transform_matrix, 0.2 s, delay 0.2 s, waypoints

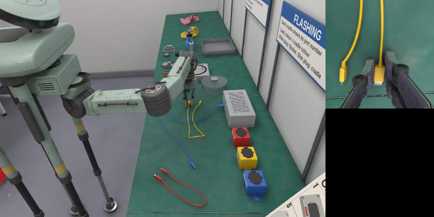R 687 221 820, 0 0 -100, -99 10 0, 15. Base. Camera 653 -841 1525, -8 82 -57, 99 4 -9
matrix: -0.104 -0.995 0.002 0.687 -0.995 0.104 0.003 0.221 -0.004 -0.002 -1.000 0.820; gripper: 0.015
base: 0.000 0.000 0.000

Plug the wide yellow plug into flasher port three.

matrix: -0.101 -0.995 -0.013 0.687 -0.995 0.101 0.000 0.221 0.001 0.013 -1.000 0.841; gripper: 0.006
